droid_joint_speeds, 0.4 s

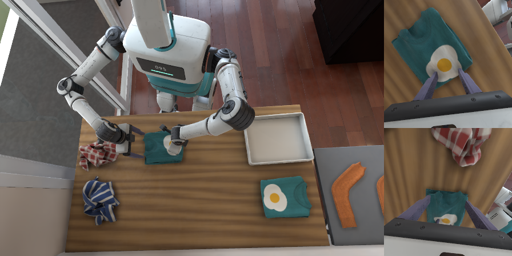R joints 76 34 -77 100 -90 86 -44, 434 -72 875, -8 25 -97, -95 -33 0, 112. L joints 121 21 -142 118 -73 36 158, 371 104 821, -1 -14 -99, -99 12 -1, 65. Torso joints 332. Base. Camera 563 316 1899, -27 -15 -95, -30 95 -7

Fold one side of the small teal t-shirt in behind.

[0.04, -0.12, -0.14, 0.14, -0.23, 0.05, 0.14, 0.40, 0.00, 0.00, 0.00, 0.00, 0.00, 0.00, 0.00, 0.49, 0.000, 0.000, 0.000, 0.000]
